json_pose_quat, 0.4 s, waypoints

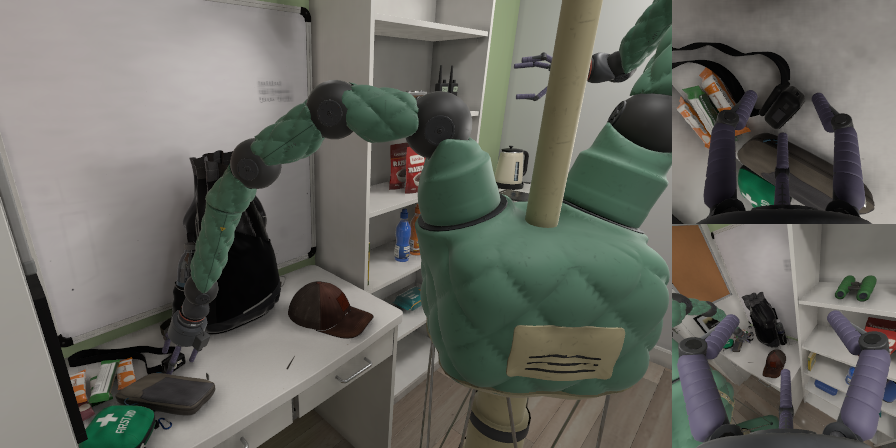R 473 -110 726, 18 98 -7, 91 -14 40, 102. L 124 789 28, 6 42 -91, 56 -77 -31, 70. Camera -683 329 706, 94 5 -34, 5 -100 0
{"right": {"position": [0.473, -0.110, 0.726], "rotation": [0.319, -0.455, -0.573, -0.602], "gripper": 0.102}, "left": {"position": [0.124, 0.789, 0.028], "rotation": [0.195, -0.936, -0.280, -0.090], "gripper": 0.070}}

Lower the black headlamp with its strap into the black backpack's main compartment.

{"right": {"position": [0.474, -0.110, 0.725], "rotation": [0.319, -0.455, -0.573, -0.603]}, "left": {"position": [0.124, 0.789, 0.027], "rotation": [0.196, -0.935, -0.280, -0.090], "gripper": 0.017}}
